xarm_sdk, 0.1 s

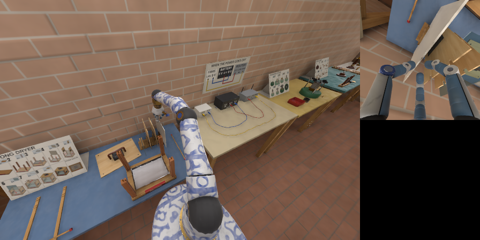R 745 -74 976, 25 1 -97, 2 100 1, 23, tips 0 -20 147, 17 10 147, -17 10 146. Base. Camera 14 112 1617, 66 -35 -67, -47 -88 0
arm.set_servo_cartesian([744.5, -74.2, 976.5, 179.2, 14.2, 178.6])
arm.set_gripper_position(139)
arm.move_thumb(0.0, -19.6, 146.6)
arm.move_index(17.5, 9.7, 146.7)
arm.move_middle(-16.7, 9.7, 146.5)
base.move(0.0, 0.0, 0.0)

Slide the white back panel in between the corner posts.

arm.set_servo_cartesian([745.0, -74.3, 972.8, 179.2, 14.2, 178.9])
arm.set_gripper_position(137)
arm.move_index(17.1, 9.9, 146.6)
base.move(0.0, -0.1, 0.0)
